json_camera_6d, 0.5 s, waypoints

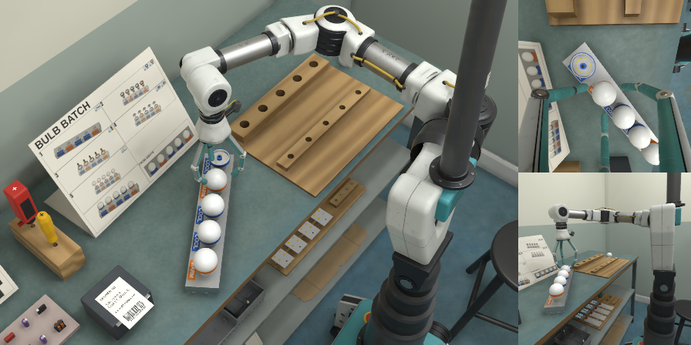R -107 -6 1741, 0 62 79, 32 74 -59, 72, tips 0 -43 199, 37 21 200, -37 21 199. Base. Camera 1488, 0 -61 -79
{"arm": {"position": [-0.107, -0.006, 1.741], "rotation": [0.946, -0.256, 0.198, 0.324, 0.744, -0.585], "gripper": 0.072, "thumb": [0.000, -0.043, 0.199], "index": [0.037, 0.021, 0.200], "middle": [-0.037, 0.021, 0.199]}, "base": [0.000, 0.000, 0.000]}

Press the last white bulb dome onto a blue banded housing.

{"arm": {"position": [0.007, -0.132, 1.833], "rotation": [0.985, -0.139, 0.100, 0.171, 0.777, -0.606], "gripper": 0.073, "thumb": [0.000, -0.043, 0.199], "index": [0.037, 0.021, 0.200], "middle": [-0.037, 0.021, 0.199]}, "base": [0.000, 0.000, 0.000]}
